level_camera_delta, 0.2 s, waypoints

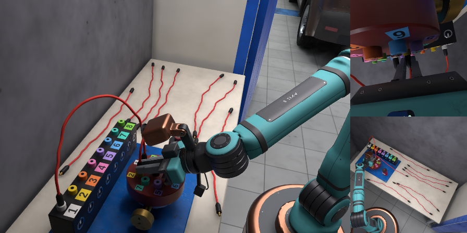R -42 558 583, -86 45 23, -26 0 -97, 14. Base. Camera 704, 4 56 83, 100 -7 0

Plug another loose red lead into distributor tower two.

R500500500500500500515 B500500500
